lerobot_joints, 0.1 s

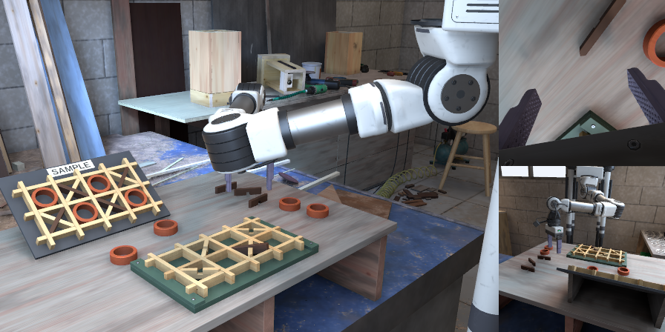R joints -34 74 90 104 106 94 -19, 705 -162 69, 0 0 -100, -77 -63 0, 91. Torso joints 658. Base. Camera 91 888 515, 48 -82 -31, -86 -51 1
{"j1.pos": -33.6, "j2.pos": 73.9, "j3.pos": 90.0, "j4.pos": 103.7, "j5.pos": 105.7, "j6.pos": 94.0, "j7.pos": -19.0, "grip.pos": 83, "t1.pos": 658.5, "forward.pos": 0.0, "left.pos": 0.0, "turn_left.pos": 0.0}

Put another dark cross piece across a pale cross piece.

{"j1.pos": -24.9, "j2.pos": 74.3, "j3.pos": 88.1, "j4.pos": 94.2, "j5.pos": 105.6, "j6.pos": 92.8, "j7.pos": -20.0, "grip.pos": 83, "t1.pos": 658.1, "forward.pos": 0.3, "left.pos": 0.1, "turn_left.pos": 0.0}
